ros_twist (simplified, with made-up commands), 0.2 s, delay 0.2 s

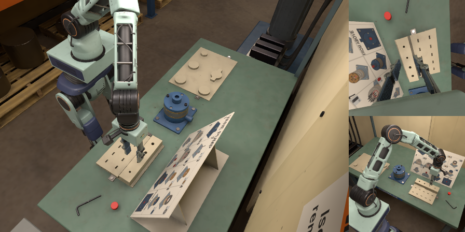R 475 -273 120, -1 0 -100, -100 3 1, 44. Base. Camera 809 -616 924, -29 55 -78, 86 51 4

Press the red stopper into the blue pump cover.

twist: {linear: {x: 0.036, y: -0.235, z: -0.048}, angular: {x: -0.01, y: -0.01, z: 0.65}}
gripper: {position: 0.044}
cmd_vel: {linear: {x: 0.000, y: 0.000}, angular: {z: 0.00}}
